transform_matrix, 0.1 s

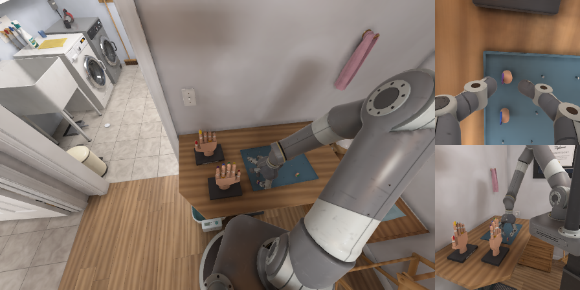R 430 87 70, -1 10 -99, 86 51 4, 28, tips 0 -27 176, 30 125 157, 0 25 178, -30 125 157. Base. Head 20 54. Camera 9 182 879, 55 20 -81, 34 -94 0
matrix: -0.516 0.856 -0.015 0.430 0.852 0.515 0.099 0.087 0.092 0.039 -0.995 0.070; gripper: 0.028; thumb: 0.000 -0.027 0.176; index: 0.030 0.125 0.157; middle: 0.000 0.025 0.178; ring: -0.030 0.125 0.157
base: 0.000 0.000 0.000
head: 0.350 0.942

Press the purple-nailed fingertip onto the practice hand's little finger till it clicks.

matrix: -0.517 0.856 -0.008 0.430 0.852 0.515 0.097 0.087 0.087 0.044 -0.995 0.070; ring: -0.030 0.124 0.157
